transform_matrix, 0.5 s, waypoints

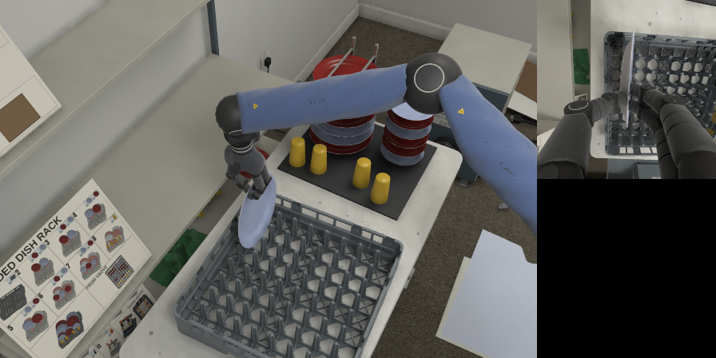R 965 -87 1021, -1 -10 -99, -93 -36 4, 0, tips 0 -10 175, 15 9 178, -15 9 178. Base. Camera 168 545 2219, 50 -43 -75, -67 -75 -1
matrix: 0.363 -0.932 -0.006 0.965 -0.927 -0.361 -0.102 -0.087 0.093 0.043 -0.995 1.021; gripper: 0.000; thumb: 0.000 -0.010 0.175; index: 0.015 0.009 0.178; middle: -0.015 0.009 0.178
base: 0.000 0.000 0.000

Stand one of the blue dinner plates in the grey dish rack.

matrix: 0.364 -0.931 -0.003 0.962 -0.927 -0.362 -0.102 -0.088 0.094 0.040 -0.995 0.985; thumb: 0.000 0.009 0.165; index: 0.015 -0.014 0.165; middle: -0.015 -0.013 0.167
